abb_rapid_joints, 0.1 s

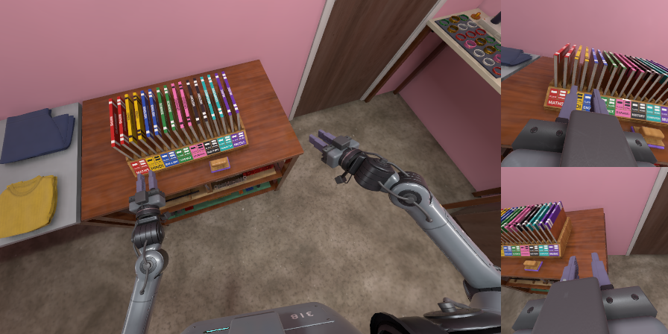R joints -16 55 3 131 -25 -28 61, 496 -274 256, 84 33 -43, 37 -93 0, 28. L joints -29 16 -5 122 20 -13 11, 467 329 177, 98 17 -13, 18 -98 0, 28. Torso joints 462. Base. Camera 215 -8 789, 36 -5 -93, -14 -99 0
T_ROB_R: MoveAbsJ [-16.4,54.6,2.7,130.8,-25.5,-28.0,61.5], vmax, fine, tool0;
T_ROB_R: g_MoveTo 27.7;
T_ROB_L: MoveAbsJ [-29.0,15.8,-4.7,121.9,20.3,-12.5,10.6], vmax, fine, tool0;
T_ROB_L: g_MoveTo 27.6;
Set_torso [461.9];
Set_base [0.0,0.0,0.0];

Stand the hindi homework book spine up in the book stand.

T_ROB_R: MoveAbsJ [-16.2,54.6,2.7,130.8,-25.5,-28.1,61.5], vmax, fine, tool0;
T_ROB_L: MoveAbsJ [-33.3,15.4,-4.9,124.9,21.4,-10.8,9.7], vmax, fine, tool0;
Set_base [0.0,0.2,0.0];
